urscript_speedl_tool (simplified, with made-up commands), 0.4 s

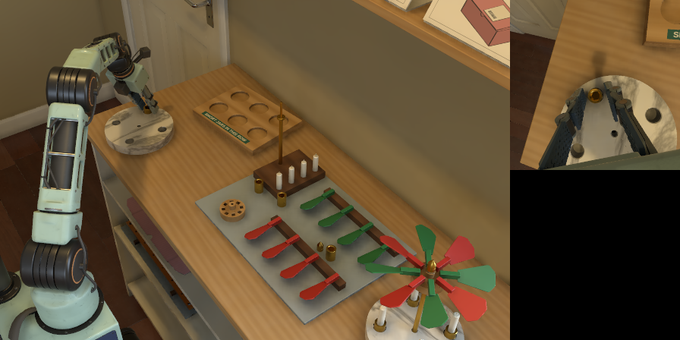R -339 1105 1534, 18 92 35, 90 -1 -44, 35. Base. Camera 2019, -1 67 75, 100 2 0

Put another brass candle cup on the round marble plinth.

speedl(in_tool([0.023, 0.020, -0.067, -0.01, 0.00, 0.02]), a=5)
rq_move(190)
set_base([0.000, 0.000, 0.000])
